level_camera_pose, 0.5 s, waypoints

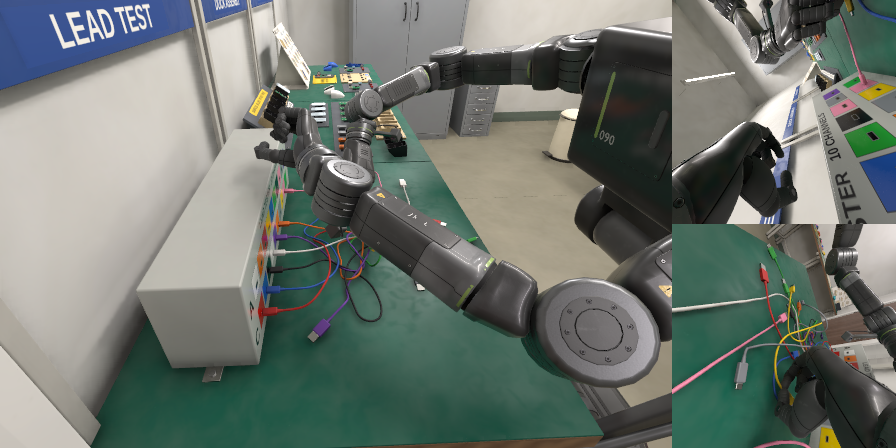R 21 421 708, -42 90 -13, 29 0 -96, 0, tips 17 38 107, 19 52 109, 6 44 65, -10 43 57, -21 42 52. L -129 218 589, -91 -2 42, -41 22 -88, 10, tips 17 -29 106, 17 -65 108, 6 -43 75, -10 -40 66, -21 -39 60. Base. Camera 431, -1 56 83, 100 2 0
R505605427458590487529500404000t500500500i500500500m500500500r500500500l500500500 L468554397409498542459522412010t500500500i500500500m500500500r500500500l500500500 B500500500

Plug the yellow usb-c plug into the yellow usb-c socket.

R502605425458590487530500404000t502506497i502493496m500500501
